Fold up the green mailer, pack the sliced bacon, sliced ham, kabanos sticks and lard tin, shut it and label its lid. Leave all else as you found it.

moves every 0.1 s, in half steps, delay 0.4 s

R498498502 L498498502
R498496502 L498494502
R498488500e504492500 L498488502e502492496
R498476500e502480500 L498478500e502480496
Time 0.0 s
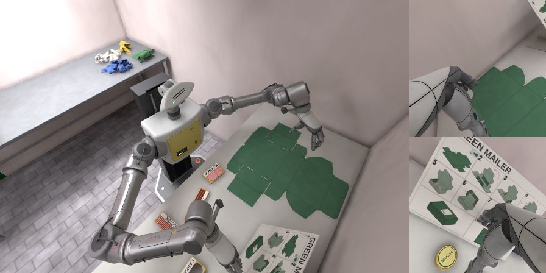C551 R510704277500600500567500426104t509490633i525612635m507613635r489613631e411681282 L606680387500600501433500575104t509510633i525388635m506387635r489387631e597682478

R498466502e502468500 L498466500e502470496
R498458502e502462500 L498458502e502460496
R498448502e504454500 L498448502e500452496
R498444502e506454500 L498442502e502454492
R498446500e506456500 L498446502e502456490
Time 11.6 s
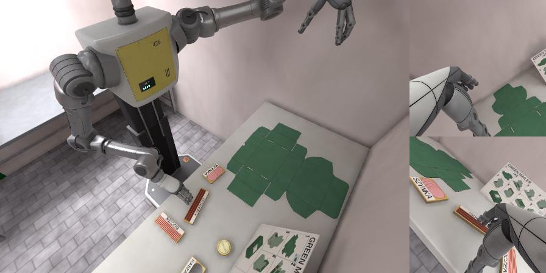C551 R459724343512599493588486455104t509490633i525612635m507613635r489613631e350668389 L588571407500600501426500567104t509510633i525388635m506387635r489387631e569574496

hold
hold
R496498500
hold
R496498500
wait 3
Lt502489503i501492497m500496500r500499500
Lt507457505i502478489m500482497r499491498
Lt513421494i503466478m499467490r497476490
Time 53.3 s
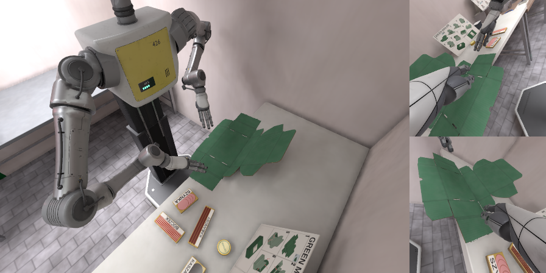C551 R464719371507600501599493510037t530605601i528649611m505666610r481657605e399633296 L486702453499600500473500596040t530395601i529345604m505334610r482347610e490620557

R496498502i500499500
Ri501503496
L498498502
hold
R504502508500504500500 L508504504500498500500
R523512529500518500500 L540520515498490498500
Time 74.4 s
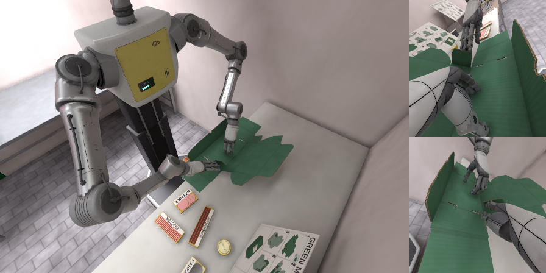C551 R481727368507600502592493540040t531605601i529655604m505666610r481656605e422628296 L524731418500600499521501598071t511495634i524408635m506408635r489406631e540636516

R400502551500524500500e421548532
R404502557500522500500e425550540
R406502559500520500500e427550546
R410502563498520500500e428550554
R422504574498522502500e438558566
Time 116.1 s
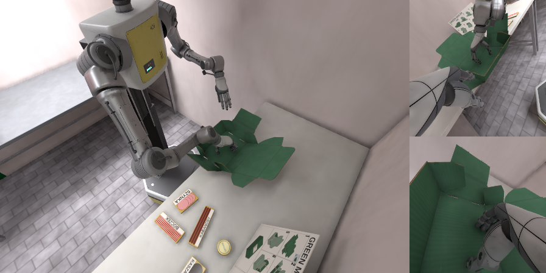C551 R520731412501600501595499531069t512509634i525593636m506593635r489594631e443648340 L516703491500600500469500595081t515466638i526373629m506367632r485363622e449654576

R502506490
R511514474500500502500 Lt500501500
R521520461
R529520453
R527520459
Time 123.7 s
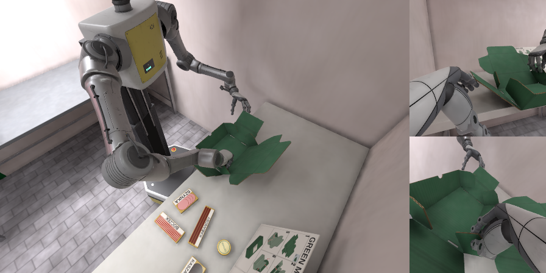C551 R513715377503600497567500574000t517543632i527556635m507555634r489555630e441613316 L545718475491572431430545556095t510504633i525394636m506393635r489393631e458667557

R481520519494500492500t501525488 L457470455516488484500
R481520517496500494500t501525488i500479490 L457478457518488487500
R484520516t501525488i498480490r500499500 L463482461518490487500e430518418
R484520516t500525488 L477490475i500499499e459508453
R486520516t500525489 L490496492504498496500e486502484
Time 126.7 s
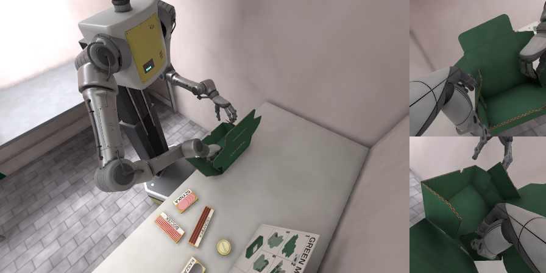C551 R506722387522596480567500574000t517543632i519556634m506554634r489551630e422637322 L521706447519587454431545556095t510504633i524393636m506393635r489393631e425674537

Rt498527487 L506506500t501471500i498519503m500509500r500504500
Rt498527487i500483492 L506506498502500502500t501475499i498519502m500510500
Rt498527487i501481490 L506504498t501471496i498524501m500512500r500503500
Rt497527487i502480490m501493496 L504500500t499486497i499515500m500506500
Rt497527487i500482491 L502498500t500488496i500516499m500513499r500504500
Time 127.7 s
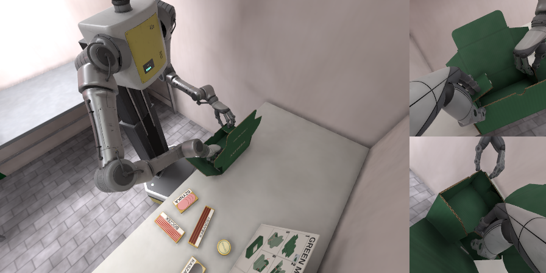C551 R506722386522596480567500574000t517542632i525556635m506554633r489551630e422637322 L520712444519586453431546556041t516466632i524410637m506408635r489402631e426674535

Rt497527487i497486494m500493496 L504504498i500501500m500503501r500505500
Rt496527487i497487494 L504506498i501500500m500502501r500502500
Rt496527487 L504508498t500499500m500500501
Rt496527487 L506510498i500501500r500503500
Rt496527487i497486494 L506512498t500493499i499505499m500501500r500505500
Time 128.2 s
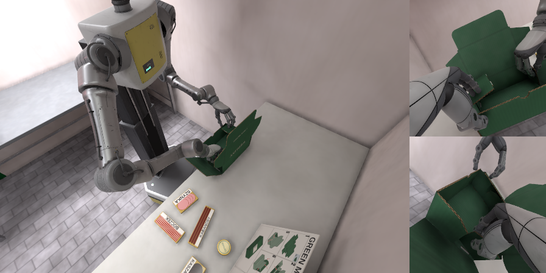C551 R506722386522596480567500574000t517543632i525557635m506554633r488551630e422637322 L521711443519586453431546556053t513483634i525414636m507413635r489412631e427675534

Rt496527487 L506512498t501484498i499510499m500504500
Rt496527488 L504510498t502471493i499515497m500508499r500504500
Rt496527487i498485493 L506508498t503468491i499516497m499510499
Rt496527487 L506510498t501479493i499510498m499508499
Rt496527487 L504512498t500488497i500508499m499511499r500504500
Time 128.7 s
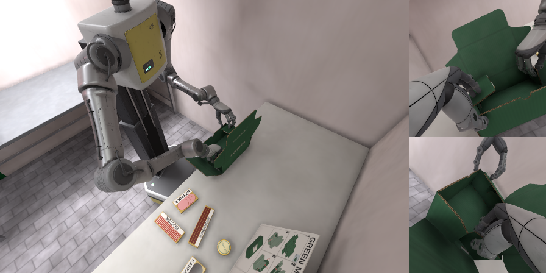C551 R506722386522596480567500574000t517543632i524557635m506554633r488551630e422637322 L522712442519586453431546556051t513482634i525416635m507415634r489416631e428675533

Rt496527487i497487494m500493497 L502514498t499495499i500502500r500509500
Rt496527487 L500516498t498501501i501497501m500508500r500511500
Rt496527487 Lt498506502i501493502m500504500
Rt496527487i498486494 Lt498507502i501493502
Rt495527487 Lt498505502
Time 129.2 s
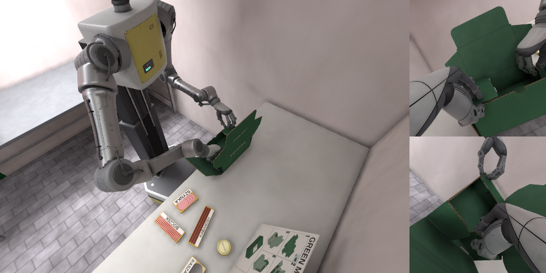C551 R506722386522596480567500574000t517542632i525557635m506554633r488551630e422637322 L523712442520586453432546556017t517460630i524434632m506420634r489418631e429675533

Rt495527487 Lt499503501m500503500r499510499
Rt496527487i497488494
Rt496527487i497488495 Lt499502500
Rt495527487
Rt495527487
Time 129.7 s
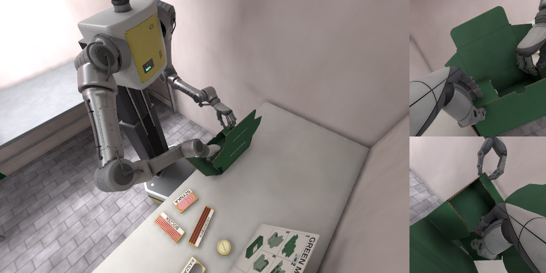C551 R506722386522596480567500574000t517542632i526557635m506554633r488551630e422637322 L524712441521586453432547556026t516468633i525428635m506424635r489421632e429675532

Rt495527487
Rt495527487 Lt500501501i500499501
Rt497514495i498494498m500496498
R498506504t500499500i500499500m500499500r500499500
Ri500501500m500501500r500501500
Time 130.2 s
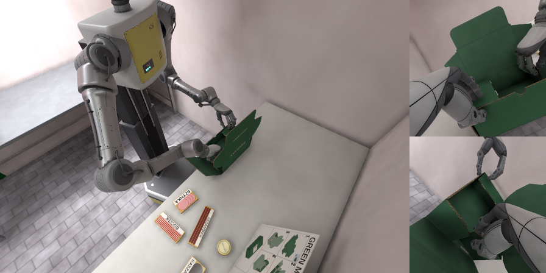C551 R506722386522596480567500574000t517542632i526557635m506554633r488551630e422637322 L524712441521586453432548556028t515471633i525427635m506425635r488421632e428675532

R498504502
R498500502t500501500i500501500m500502500r500502500 Lr500510499
R498496502t500500499i500501500r500502500 Lm500499501
R498482504t499496500i500506500m500506500r500506500
R496456508t498490501i500512500m500512501r500512501
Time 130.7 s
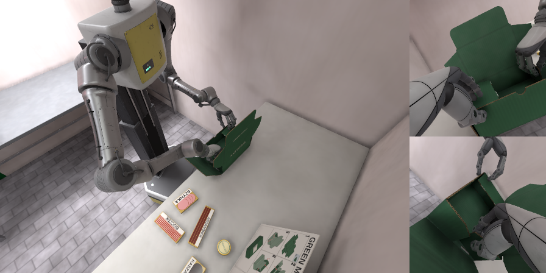C551 R506722386522596481567500574000t517540633i526558635m506554634r488551630e422637322 L523713441521586453432547556030t515472634i525426636m506426635r488421632e428676532

R496436512t498487501i499513500m500514501r500516501e513462478
R497428518t498487501i499512500m500515501r500518501e521458479
R519440535502502502500t498488501i499511500m500514501r500511500
R548462557506504506500t498489500i499511500m500513500r500515500
R568482576506504508500t498490500i500510500m500510500r500513500
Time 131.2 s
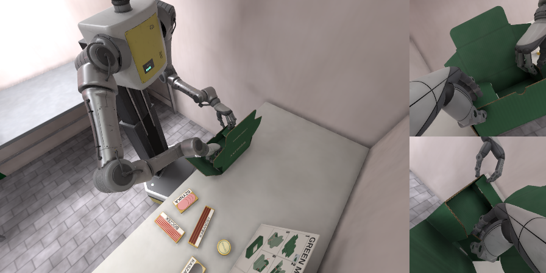C551 R505718387522596481567500574012t516535633i526565635m506561634r488558630e422635321 L524713441521586453432547556031t515472634i525426636m507425636r489421632e428676532

R576488582506504508500t499495500i500506500m500506500
R577490584508504508500t500499500
R576490582508504506500e592506559
R576490582508504506500
R576490582508504506500
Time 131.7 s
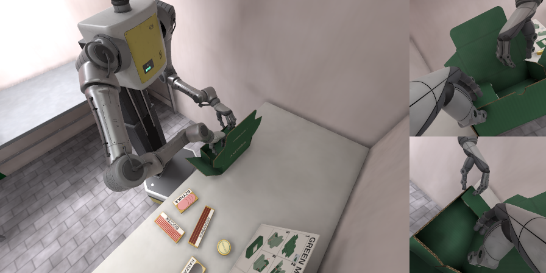C551 R513706398518597483569500573051t513517634i525583635m506583635r488583631e436631322 L523713441521586453432547556031t515472634i525426636m507425636r489421632e428676532

R572496578508504506500
R564506570506504504500
R546522551504502504500
R523540527
R508552508502500498500
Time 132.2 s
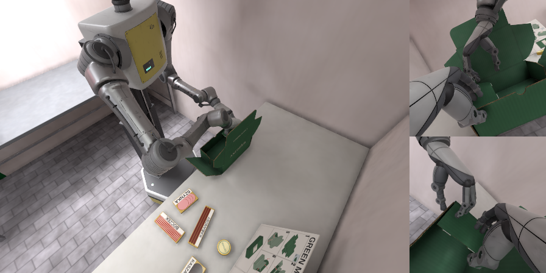C551 R533704419510599489571500570054t513515634i525586635m506586635r488587631e460632338 L524713441521586453432547556031t515472634i525426636m507425636r489421632e428675532

R500556500
R500554500
R500556502
R504558504
R506558508e499524532 L502512506
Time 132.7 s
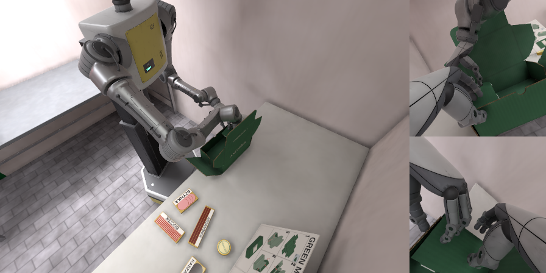C551 R543712431506599492572501569054t513515634i525586635m506586635r488587631e468637352 L524713441520586453432547556031t515472634i525426636m507425636r489421632e428675532

R506542508i500497500m500497500r500497500e501516526 L502498502t500501500i500499500r500496500
R502520504i500495500m500495500r500495500 L500490502t499505500i500496500m500497500r500491500
L498486502t499503500i500497500m500498500r500493500
Ri500495500m500495500r500495500 L496486502t499505500i500495500m500495500r500494500
Ri500495500m500495500r500496500 L496490504500502500500t499507500i500493500m500493500r500493500
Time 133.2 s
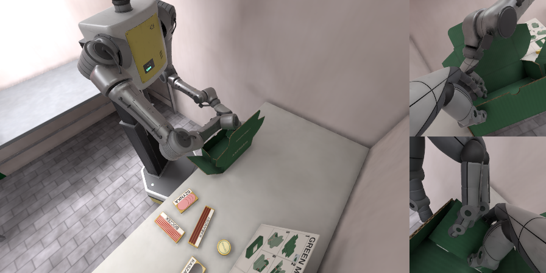C551 R544726432507599492572500569055t513515634i525586635m506586635r488587631e467644359 L523715441519586453431546557031t515472634i525426636m507425636r489430631e429675532

Ri500495500m500495500r500495500 L496494504500504500500t498510500i500490500m500490500r500490500
Rt500501500i500495500m500495500r500496500 L498498504t499509500i500491500m500492500r500491500
Ri500495500m500495500r500496500 Li500495500r500495500
Ri500495500m500495500r500496500
Rt500502500i499500500m500499500r500495500 L496498500
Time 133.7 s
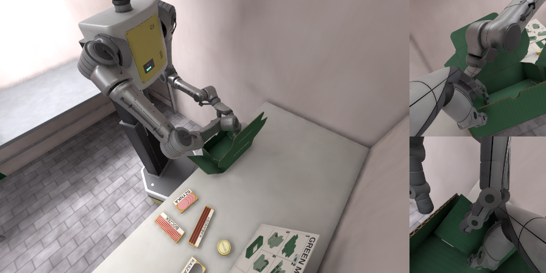C551 R545729432507599492572500569048t513514634i525579635m506579635r488580631e466645360 L523712442518586453431545557043t514478634i525420636m507420636r489419631e429675533

Rt501516499i499495499m500497499r500494500
Rt503530494i499488496m500494497r500497499
Rt503537490i498482494m500490496r500495499
Rt501526492i498484494m500491496r500493498
Rt500524493i498479493m500488497r500496499
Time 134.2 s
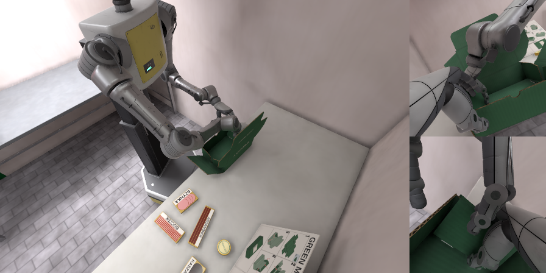C551 R545729432507599492572500569043t513514634i525573635m506573636r488574631e466645360 L523712442518586453432545558059t512487634i525412636m507412636r488411631e430675535

Rt500522493i498479493r500497499
Rt500523492i498480493m500490498r500498500
Rt499524491i498481493m499490497
Rt499523492i498483494m499492498
Rt498521492i497484494m500493498r500498500
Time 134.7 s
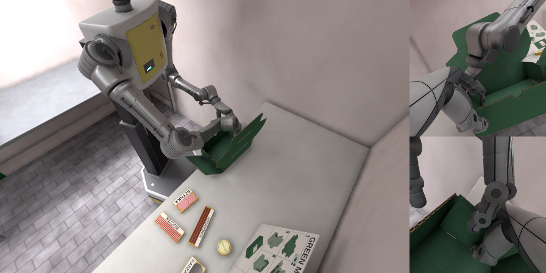C551 R545729432507599492572500569016t516533632i524565633m506566633r488567630e466645360 L523712442518586453432545558059t512487634i525412636m507412636r488411631e429675535

Rt498523491m500492498
Rt498524490i498483493m500491497
Rt498525490i499482493r500498500
Rt498527489m499491496
Rt498528489i495484493m499490496
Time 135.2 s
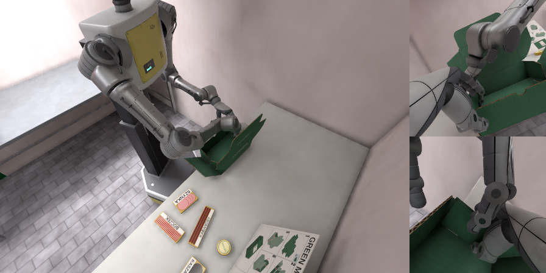C551 R545729432507599493572500569004t517538632i524558633m506559633r488565630e466645360 L523712442518586453432545558059t512487634i525412636m507412636r488411631e429675535

R496496500t498529488i498483492m499489496r500498500
Rt498529488
Rt497530487i494485493
Rt497529488i499482492r500498500
Rt497529487i501480490
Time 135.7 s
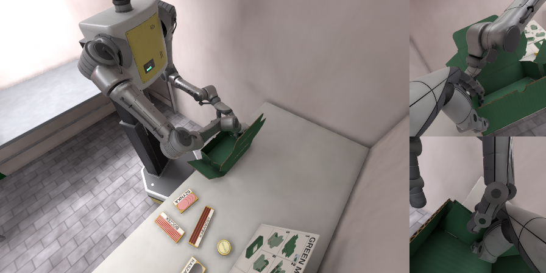C551 R545729432507599493572500569004t516537633i525556634m506558634r488562630e466645360 L523712442518586453432545558059t512487634i525412636m507412636r488411631e429675535

Rt496529488r500498500 L500500500500502500500
Rt495528488 L502506502500510498500
Rt495529488i498483492r500498500 L506514502500516498500
Rt495530487i497485493m500490494 L504520504500512500500
Rt497522492i499487494m500492496 L502520504
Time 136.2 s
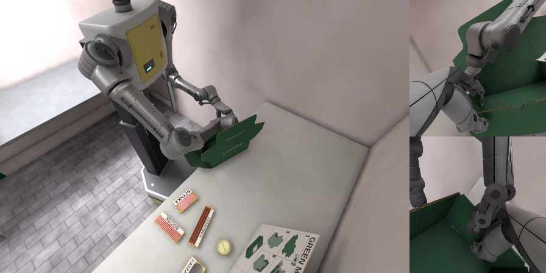C551 R545728432507599493572500569003t516537633i522557635m506556634r488560630e466645360 L523712442518586453432545558059t512487634i525412636m507412636r488411631e429675535

Rt498508498i504495498m500498499r500501500 L496518500
Rt500501500i504500500m499501501r500502500 L496516498
Rt500500499i501500500m499501500r500502500 L496518496r499506501
R498496502t500500499i501501500m500501500r500502500 L496520496r499507501
R498494500m500501500r500502500 L496522496r499508501
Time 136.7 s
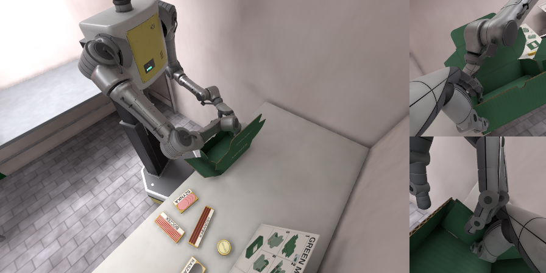C551 R545729432507599492572500569004t516536633i519555634m507556634r488558630e466645360 L524715443515586451437547563059t512487634i525412636m507412636r489407631e438674542

R498492498t500498500i501503500m500503500r500504500 L496524496r499509502
R498490496t499495500i501509500m500509500r500507501 L496526496r499511502
R498488496t498491501i501514501m500513500r500511501 L496528496r498513502
R496490496t498490501i501515501m500514500r500511501 L498530496r498515502
R498492496t499494500i500511500m500510500r500509500 L498532496r498516502
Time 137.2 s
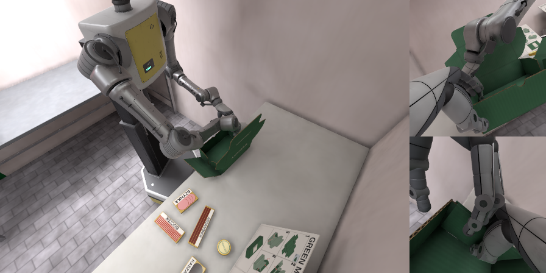C551 R544728432508599492572500569009t516533633i523557635m506558635r488561630e466645360 L524716443517585450438549562060t512487634i525412636m507412636r489405630e437674542

R500494496t500498500 L498534496r497518502
Rt500501500i500502500 L498536494r497519501
Rt500502500 L498536494m500500499r497521501
Lr497522501
Lr497524501
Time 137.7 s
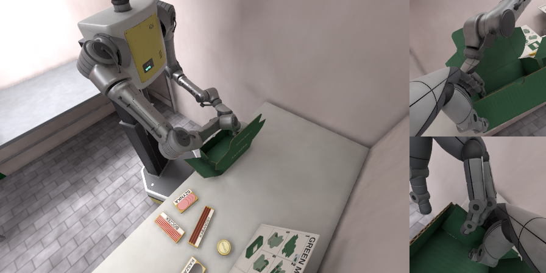C551 R544726432508599492572500569036t514523634i525574635m506574635r488575631e466644358 L524716443519584449439551561060t512487634i525412636m507411636r490403631e437674542

Lr497525501
Lr497526500
Lr497527500
R502502498 Lr497528499
R504502498 Lr497529499
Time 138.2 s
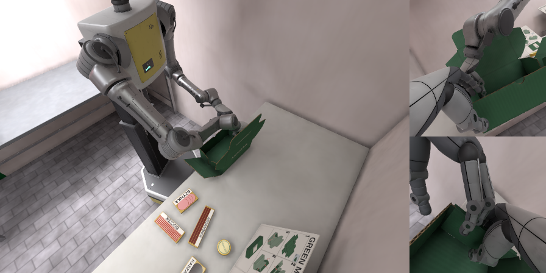C551 R544725432508599492572500569036t514524634i524576635m506576635r488577631e466644358 L524716443521583449440552561060t512487634i525412636m507411635r490404631e437674542

R504502498 Lr497530498
Lr498531498
hold
Lr498531497
L496540496
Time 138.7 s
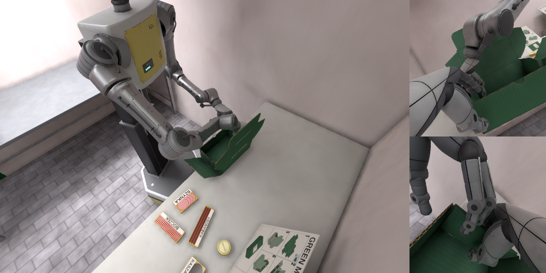C551 R544725431508599492572500569036t514524634i524576635m506576635r488577631e466644358 L524716443521583449440552561060t512487634i525412636m507411635r489405631e437674542

L494542494509496518500
L490544492507492518500
L488546492507490518500
L490548494509492518500r499531497
L492546494r500532496
hold
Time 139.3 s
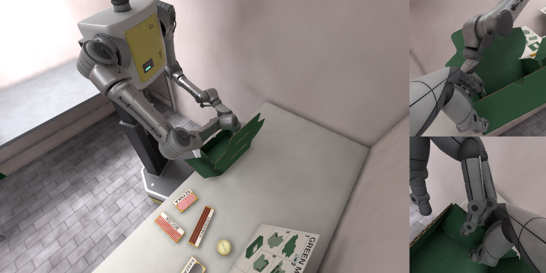C551 R544725431508599492572500569036t514524634i524576635m506576635r488577631e466644358 L525716442522583449440553560060t512487634i525412636m507411635r488406631e436674540

L494546498
hold
L494546496r500533496
L496550494
L496552494507504520500
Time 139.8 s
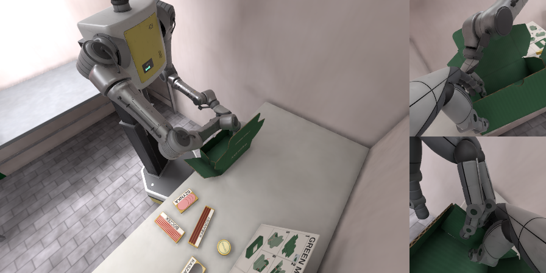C551 R544725431508599492572500569036t514524634i524576635m506576635r488577631e466644358 L524716441526583451437553556060t512487634i525412636m507411635r487405631e429675534

hold
Lr500533497
hold
hold
L494536494r500533497
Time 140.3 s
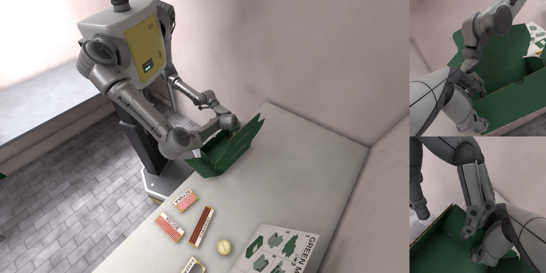C551 R544725432508599492572500569036t514524634i524576635m506576635r488577631e466644358 L524717441526583450437554556060t512487634i525412636m507411635r488405630e430675534

L494522496
L494510496507502522500r501532497
L492500498
L488490500
L488484502
L490490502
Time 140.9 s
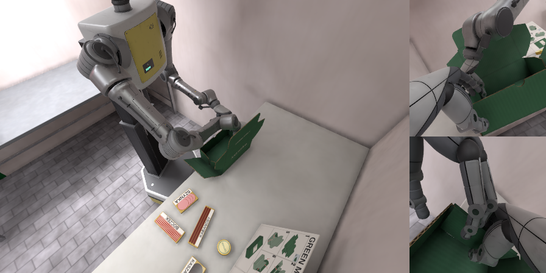C551 R544726431507599492572500569036t514524634i524576635m506576635r488577631e466644358 L524716441524584451436552557060t512487634i525412636m507411635r487407631e430675534

Lr500506499
Lr500499500
L498502500500498502500r500494502
Lr500493502
R498500500 Lr500491502
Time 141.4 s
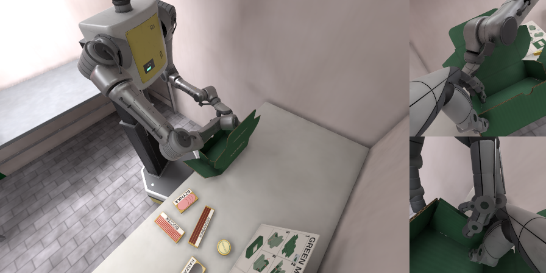C551 R544725431507599492572500569036t514524634i524576635m506576635r488577631e466644358 L523712441518586453433546559060t512488634i525412636m507411635r489434628e430675534

Lr500490502
L496492498r500489502
L494486498500498500500r500489501
L488488494500494500500r500492500
L486494492500490500500
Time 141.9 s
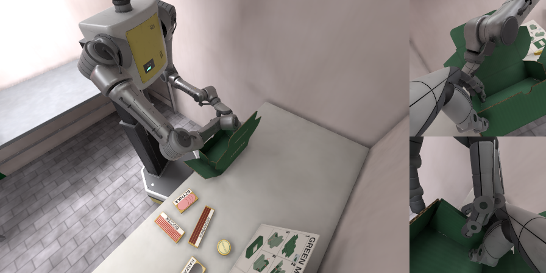C551 R544726431507599492572500569036t514524634i524576635m506576635r488577631e466644358 L523713441518586453432545558060t512487634i525412636m507411635r488424630e429675534

L488498492500492500500
Lr500499500
hold
hold
L500512502
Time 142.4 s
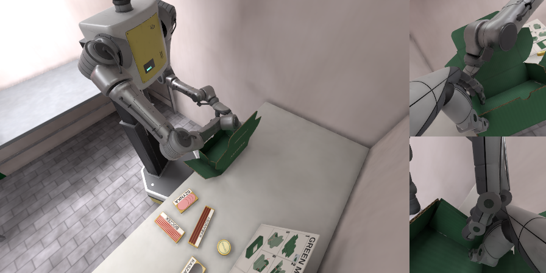C551 R544726431507599492572500569036t514524634i524576635m506576635r488577631e466644358 L521710440520586454430545555060t512487634i525412636m507411635r488411631e425675529

L498522502
L498524502
L498520500
L498520500
L498526500
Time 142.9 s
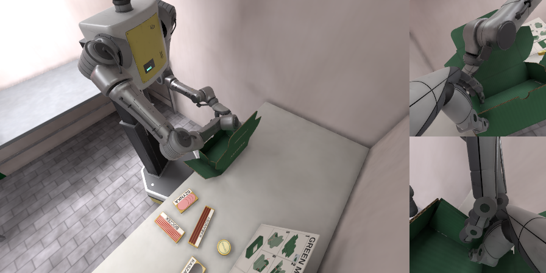C551 R544726431507599492572500569036t514524634i524576635m506576635r488577631e466644358 L521712440520587454429545554060t512487634i525412636m507411635r488411631e423675528

L500530498r499503501
L500534496
L498538496r498507502
L498540496
L498536496504502510500r497516503
